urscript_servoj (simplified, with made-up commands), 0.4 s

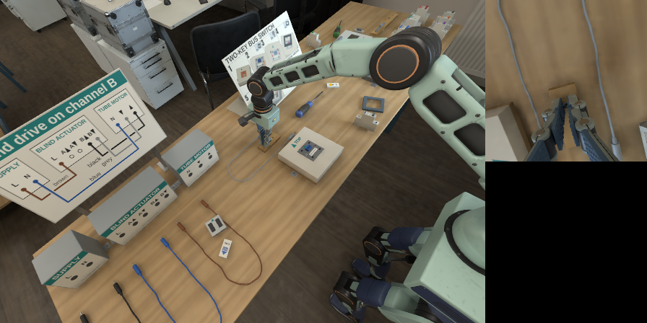R joints 9 60 17 65 -17 58 -80, 665 1 36, 0 0 -100, 100 0 0, 8. Torso joints 406. Base. Camera 284 413 743, 45 -34 -83, -72 -68 -12
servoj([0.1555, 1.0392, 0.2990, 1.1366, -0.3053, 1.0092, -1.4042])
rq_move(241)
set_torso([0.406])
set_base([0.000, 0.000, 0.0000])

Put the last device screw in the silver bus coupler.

servoj([0.1620, 0.9801, 0.3099, 1.1379, -0.2939, 1.0668, -1.4104])
rq_move(255)
